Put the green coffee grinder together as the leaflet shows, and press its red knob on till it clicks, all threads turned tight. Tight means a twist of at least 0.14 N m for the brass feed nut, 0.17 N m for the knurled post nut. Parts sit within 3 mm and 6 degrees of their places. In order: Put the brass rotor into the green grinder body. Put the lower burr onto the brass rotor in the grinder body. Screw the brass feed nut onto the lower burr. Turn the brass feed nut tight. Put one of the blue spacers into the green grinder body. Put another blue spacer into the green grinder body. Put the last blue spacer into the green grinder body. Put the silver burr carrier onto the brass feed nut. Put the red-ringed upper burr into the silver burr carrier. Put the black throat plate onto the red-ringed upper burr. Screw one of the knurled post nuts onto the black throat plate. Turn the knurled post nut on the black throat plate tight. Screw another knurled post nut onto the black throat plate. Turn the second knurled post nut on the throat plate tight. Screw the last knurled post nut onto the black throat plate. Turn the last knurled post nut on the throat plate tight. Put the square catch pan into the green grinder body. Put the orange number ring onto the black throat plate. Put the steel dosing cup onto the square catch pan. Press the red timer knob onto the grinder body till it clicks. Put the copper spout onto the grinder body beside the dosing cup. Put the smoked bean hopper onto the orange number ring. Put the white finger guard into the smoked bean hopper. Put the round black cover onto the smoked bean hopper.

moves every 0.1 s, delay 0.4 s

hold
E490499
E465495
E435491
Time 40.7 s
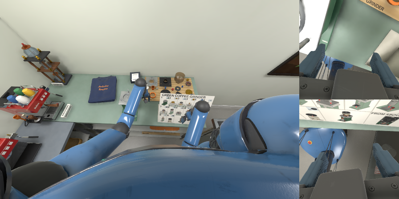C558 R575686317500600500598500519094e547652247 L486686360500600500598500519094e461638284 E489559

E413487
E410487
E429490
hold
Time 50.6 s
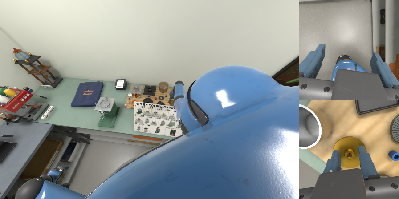C555 R559723400488598487427500569038e550629338 L371682242468594512537501593094e459654207 E462555

hold
hold
hold
hold
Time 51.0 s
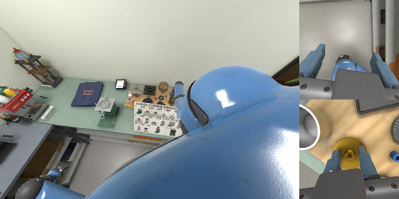C555 R559724400488599487428500569038e549630338 L371682242468594512537501593094e459654207 E462555

R500498501
R498488502499502500500
R494476502497504500500
R480468501495507500500
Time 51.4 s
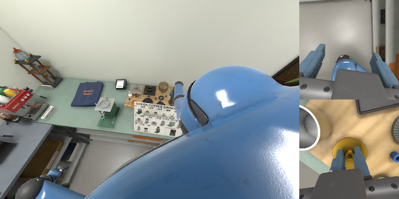C555 R559724400489599487428500569021e549630338 L371682242468594512537501593094e459654207 E462555

R465464501494509499500
R456465500495508499500
R452470498496508500500
R451473497496508500500
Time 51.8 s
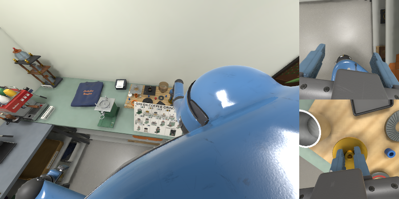C555 R555715400488598484432503573021e547632335 L370682242468594512537501593094e459654207 E462555

R451475496497507499500
R451476494498506500500
R450477492499507500500
R450479491500507499500
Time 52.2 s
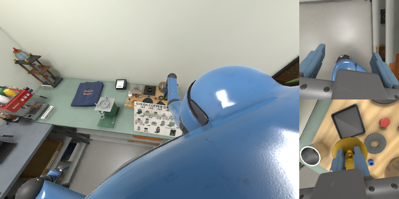C555 R535701400487597479442510581021e538635333 L371682242468594512537501593094e459654207 E462555

R449480490500506500500
R449480490500507500500
R450481490501507500500
R450482489501506500500
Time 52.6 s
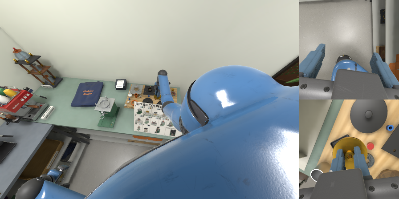C555 R512692397486597479451512586021e529637329 L371682242468594512537501593094e459654207 E462555

R450483488501506499500
R449483488502507499500
R449483488502507500500
R450483488502506500500
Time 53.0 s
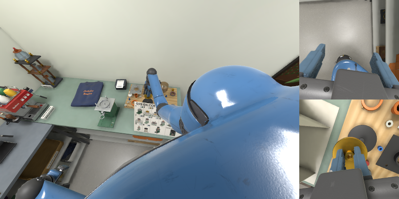C555 R490683392485597482460511591021e521638327 L371682242468594512537501593094e459654207 E462555

R449483488502506500500
R449484488501507500500
R450485487501507500500
R450486487502507500500
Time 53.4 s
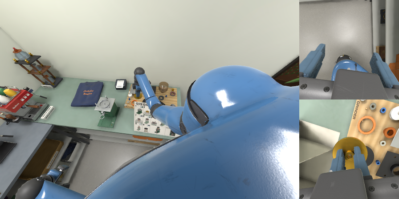C555 R467676386485598486470509595021e511637325 L371682242468594512537501593094e459654207 E462555

R449486487502507500500
R449486486502506500500
R448487486502506500500
R448488487502507500500
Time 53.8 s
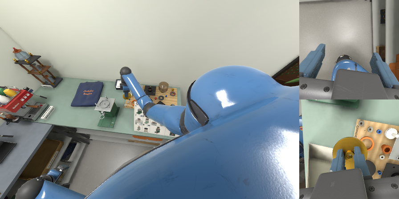C555 R444670381484598491480506598021e500632324 L371682242468594512537501593094e459654207 E462555

R449490487502507501500
R450495487502508501500
R454501488502508501500
R468507492502506501500
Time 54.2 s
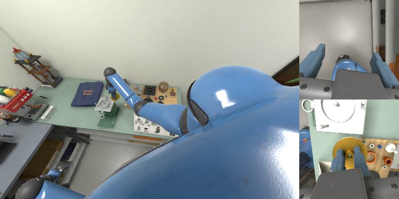C555 R421665375484599495490504599021e487624324 L371682242468594512537501593094e459654207 E462555

R485511497502504500500
R496508500
hold
hold
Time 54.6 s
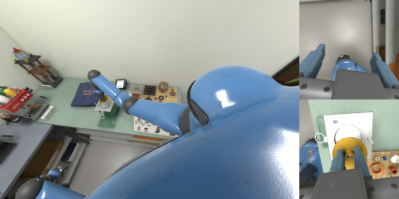C555 R401666370483599500501501600021e475614322 L371682242468594512537501593094e460654207 E462555

hold
hold
hold
R500501499 L500502500
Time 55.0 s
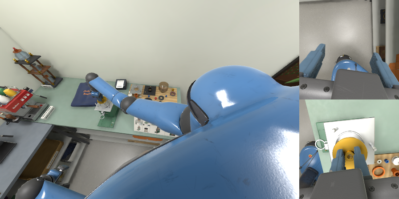C555 R400668370483599501503500600021e474614322 L371682242468594512537501593094e459654207 E462555

R500507499e500509500 L501508500e500508500
R501513500e500516500 L501514499e500516500
R501513500e501517501 L500514500e499517500
R500507500e500510501 L500508500e499510500
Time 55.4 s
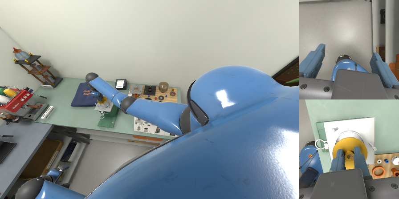C555 R400669370483599501503500600021e475614322 L371682242468594512537501593094e459654207 E462555

hold
hold
hold
hold
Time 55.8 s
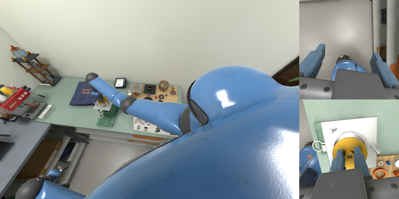C555 R400668369483599501503500600021e475614322 L371682242468594512537501593094e459654207 E462555

L500500500
R500500500
R500501500502500501500
R500502499503500501500
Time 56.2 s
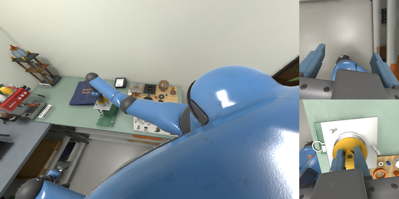C555 R400668370483599501503500600021e474614322 L371682242468594512537501593094e459654207 E462555

R501503498503500500500
R500503499
R500504499
R500504499
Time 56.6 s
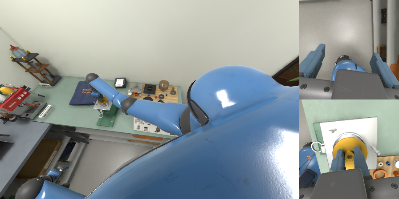C555 R400669369483598503503498600021e475616321 L371682242468594512537501593094e459654207 E462555

R501505498
R501505498
R500504499
R500503499
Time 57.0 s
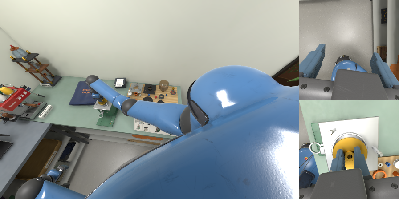C555 R400671369483598505503496600021e475616320 L371682242468594512537501593094e459654207 E462555

R501503499
R501502499
hold
hold
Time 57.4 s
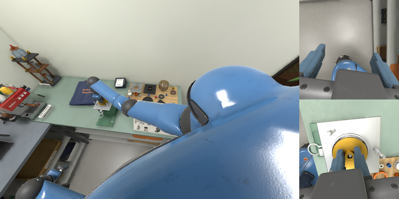C555 R400674369483598505503496600021e475617320 L371682242468594512537501593094e459654207 E462555

R500499498
hold
R500500499499500500500
R501503500497500500500
R501505500496500500500
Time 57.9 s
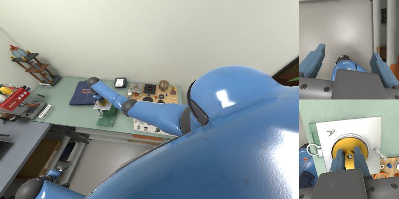C555 R400675369483598505503496600021e476617320 L371682242468594512537501593094e459654207 E462555

R500505500497500500500
R500503500498500500510
hold
hold
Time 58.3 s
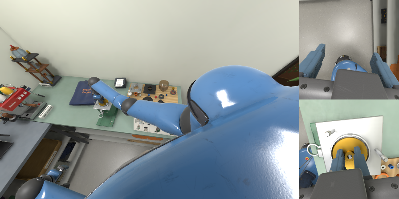C555 R400677369483598501503499600021e475615321 L371682242468594512537501593094e459654207 E462555

R501500500
hold
hold
R501494500500499500500
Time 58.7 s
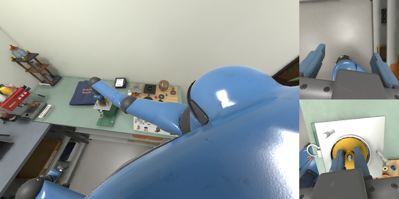C555 R400678369483599499503501600021e474613322 L371682242468594512537501593094e459654207 E462555

R502485500500498499500
R513482505500494499500
R532486513499489498500
R546495518499488497500
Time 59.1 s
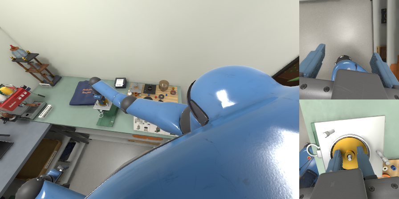C555 R400677369483598499502501600031e475614322 L371682242468594512537501593094e459654207 E462555

R550502520499489497500
R550508521499491498500
R549510521499492498500
R550511520499492498540
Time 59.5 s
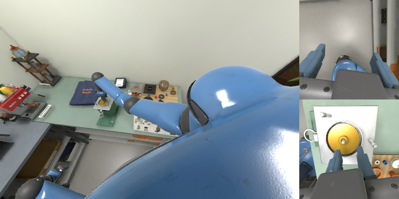C555 R412671375486599497489502599031e481619325 L371682242468594512537500593094e459654207 E462555

R549511520499492498540
R549512520499492498540
R550512520499492498540
R550512520499492499538
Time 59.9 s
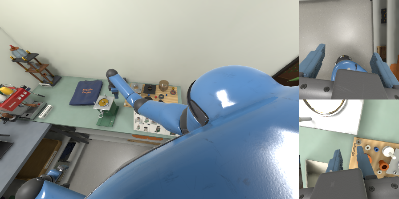C555 R434675384489599493476504597031e493626327 L371682242468594512537501593094e459654207 E462555

R549512520500492499500
R549513519500492498500
R549513519500492498500
R550513519500493499500
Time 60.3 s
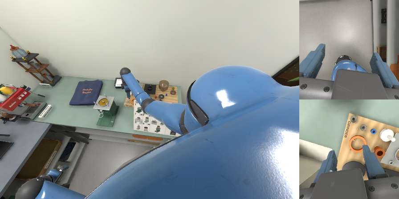C555 R457680393492599491464506593069e503629331 L371682242468594512537501593094e459654207 E462555

R550513519500493499500
R549514519500492499500
R549513518501492499500
R550514517501493499500
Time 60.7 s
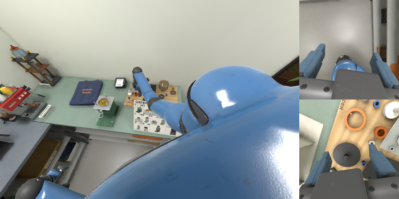C555 R479686402495599489453507588078e512630334 L371682242468594512537500593094e459654207 E462555

R550515516502493499500
R549517515503492499500
R550518513503492499500
R547521511504492499500
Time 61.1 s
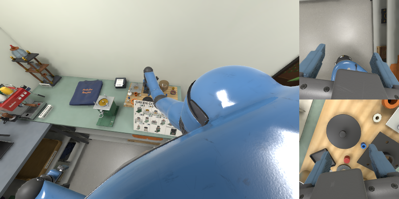C555 R501693410497599489443507582078e521629339 L371682242468594512537501593094e459654207 E462555

R543525508505492499500
R532525504504493499500
R517520501503496500500
R506512500502498500500
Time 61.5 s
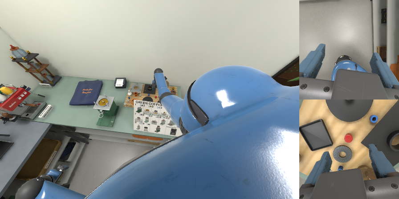C555 R523701416499600493433504574078e530627342 L371682242468594512537501593094e459654207 E462555

R502506499
R500502499
hold
R500500500
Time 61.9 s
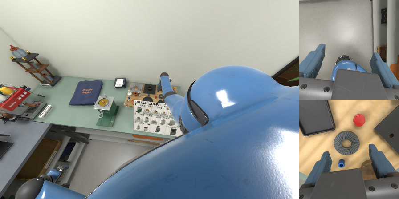C555 R532710417499600498428501569078e534627342 L370682242468594512537501593094e459654207 E462555

hold
hold
R500506499
R500513498501499500500
R500516497
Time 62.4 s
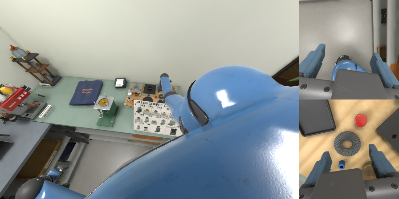C555 R532711417500600498428501569078e534627342 L371682242468594512537501593094e459654207 E462555

R500516497501500500500
R500512498
R500507499
R500503500
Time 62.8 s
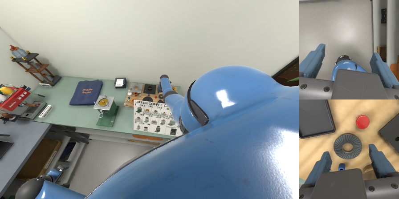C555 R532716416500600499427501568078e534626343 L371682242468594512537501593094e459654207 E462555

hold
hold
R500500500500500500475
hold
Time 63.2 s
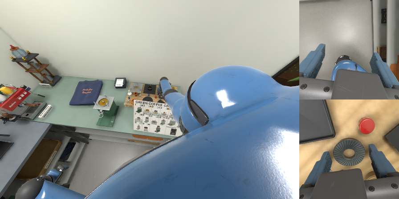C555 R532720415500600499427500569078e534624345 L371682242468594512537501593094e459654207 E462555

hold
hold
hold
hold
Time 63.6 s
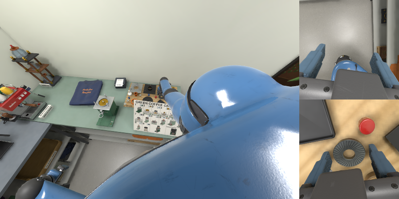C555 R532720416500600499427500569078e534623346 L371682242468594512537501593094e459654207 E462555

R500498500
R499489501499501499500
R495479501498501499500
R482470499497501500500
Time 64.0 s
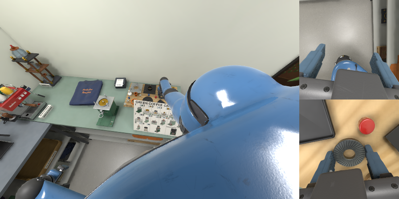C555 R532720416500600499427500569063e534623346 L371682242468594512537501593094e459654207 E462555

R468466495495502500500
R460467493495501499500
R456471491495501499500
R455473489496501499500
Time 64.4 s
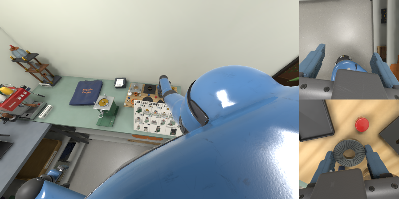C555 R528712416500600497428503570063e532627342 L370682242468594512537501593094e459654207 E462555

R455474489497500500500
R455476487498500500500
R455475486
R455476484
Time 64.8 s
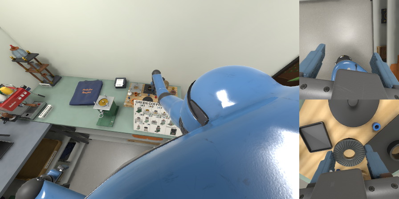C555 R510699412502599490430509571063e524628340 L371682242468594512537501593094e459654207 E462555

R455477483
R456478483
R456477483500501501500
R456477483
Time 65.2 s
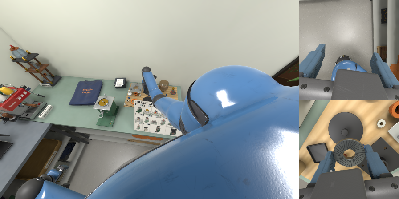C555 R490688406502599488430510571063e515629337 L371682242468594512537501593094e459654207 E462555

R456478482501500500500
R455478482502500500500
R456478482
R456478482501500501500
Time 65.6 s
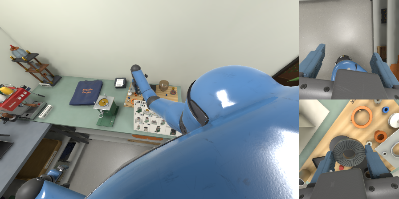C555 R470678398502599489430509571063e506628334 L371682242468594512537501593094e459654207 E462555

R456478482502500501500
R456479482
R455479481502501501500
R455480481
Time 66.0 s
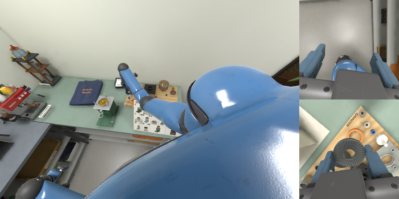C555 R450669390502600491430508571063e496624332 L371682242468594512537501593094e459654207 E462555

R455480481502500500500
R455481481502500500500
R455483480502500501500
R455488481502500501500
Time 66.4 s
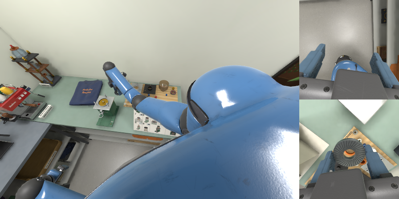C555 R430660381501600494431505572063e484618329 L371682242468594512537501593094e459654207 E462555

R459494483503500501500
R472503488
R487509494
R496507499501501501500
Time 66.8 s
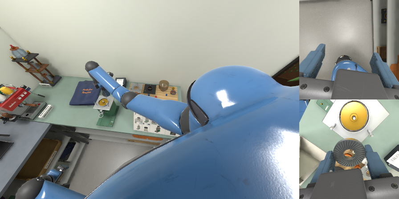C555 R410653373501600497431503572063e472606326 L371682242468594512537501593094e459654207 E462555

hold
R501500500500500500500
hold
hold
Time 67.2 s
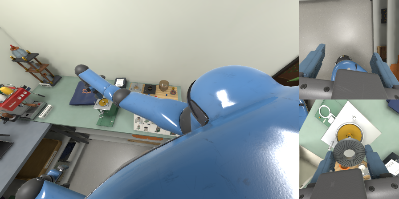C555 R402656369500600500431500573063e468601324 L371682242468594512537501593094e460654207 E462555

hold
hold
R501501500 L500502500
R501508500e500509500 L501508500e500509500
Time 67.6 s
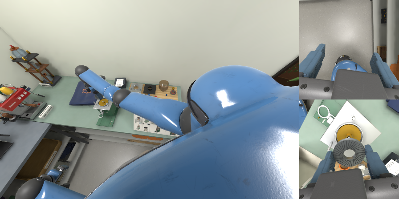C555 R401656369500600500431500573063e467601324 L371682242468594512537501593094e459654207 E462555

R501516500e500518500 L501516499e500518500
R500521500e500522500 L500522500e500522500
R499522500e500520500 L499523500e501521500
R500521500e500520500 L500522500e501520500
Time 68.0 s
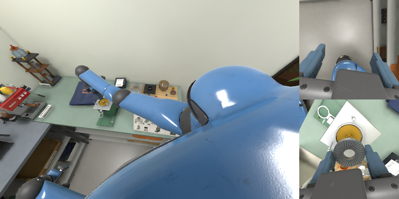C555 R401656369500600500431500573063e467601324 L371682242468594512537501593094e459654207 E462555

R500515500e500520500 L501517500e499520500
R501507500e500513500 L501508499e499514501
hold
L500499500
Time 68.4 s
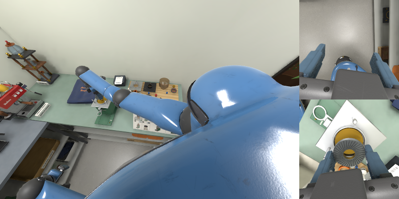C555 R402657369500600500431500573063e468601324 L371683242468594512537501593094e460654207 E462555

hold
hold
R500500499
R500501499
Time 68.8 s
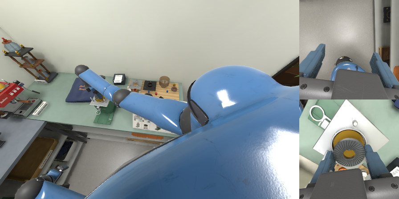C555 R402656369500600500431500573063e467601324 L371682242468594512537501593094e459654207 E462555

R500502499
R500503499
R500504499
R500504500
R500504500
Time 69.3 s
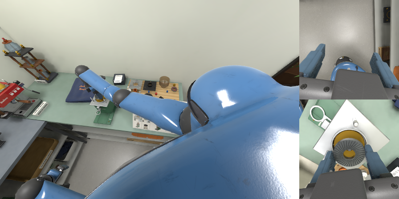C555 R402656369500600500431500573063e467601324 L371682242468594512537501593094e459654207 E462555

R501504500
R501505500
R500504500
R500503500
